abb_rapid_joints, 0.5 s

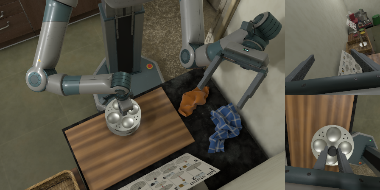R joints 42 35 -57 118 -124 107 150, 491 -172 162, 0 0 -100, -99 -11 0, 30. L joints 56 -13 19 111 42 -113 127, 706 78 600, 56 -77 -29, -81 -44 -40, 128. Torso joints 883. Camera 973 -290 1355, -40 17 -90, 31 95 4
T_ROB_R: MoveAbsJ [42.4,34.6,-56.9,118.0,-124.1,107.3,150.2], vmax, fine, tool0;
T_ROB_R: g_MoveTo 29.9;
T_ROB_L: MoveAbsJ [55.7,-12.7,19.0,110.7,41.6,-113.5,127.0], vmax, fine, tool0;
T_ROB_L: g_MoveTo 128.0;
Set_torso [883.3];

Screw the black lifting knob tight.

T_ROB_R: MoveAbsJ [45.4,36.2,-61.4,117.9,-122.1,103.9,128.7], vmax, fine, tool0;
T_ROB_R: g_MoveTo 40.9;
